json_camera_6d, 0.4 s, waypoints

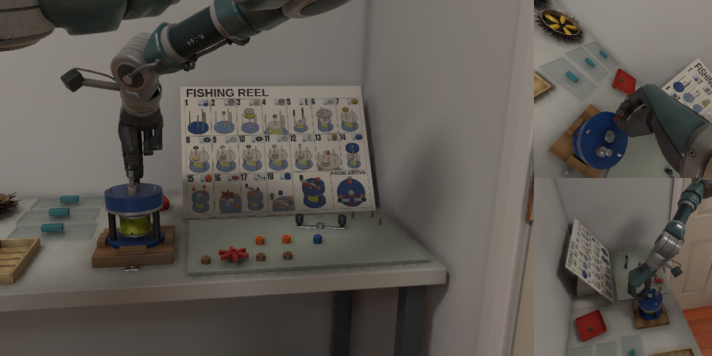R -239 -11 914, -1 97 25, -30 -24 92, 3, tips 14 38 124, 21 57 126, 4 56 125, -10 40 66, -21 40 59. Base. Camera 361, 1 -97 -26
{"arm": {"position": [-0.239, -0.011, 0.914], "rotation": [-0.954, 0.065, -0.293, -0.300, -0.240, 0.923], "gripper": 0.003, "thumb": [0.014, 0.038, 0.124], "index": [0.021, 0.057, 0.126], "middle": [0.004, 0.056, 0.125], "ring": [-0.010, 0.040, 0.066], "little": [-0.021, 0.040, 0.059]}, "base": [0.000, 0.000, 0.000]}

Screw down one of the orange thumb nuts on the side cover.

{"arm": {"position": [-0.240, -0.009, 0.918], "rotation": [-0.853, -0.139, 0.504, 0.522, -0.210, 0.826], "gripper": 0.003, "thumb": [0.015, 0.039, 0.124], "index": [0.021, 0.057, 0.126], "middle": [0.003, 0.055, 0.126], "ring": [-0.010, 0.040, 0.065], "little": [-0.021, 0.040, 0.059]}, "base": [0.000, 0.000, 0.000]}
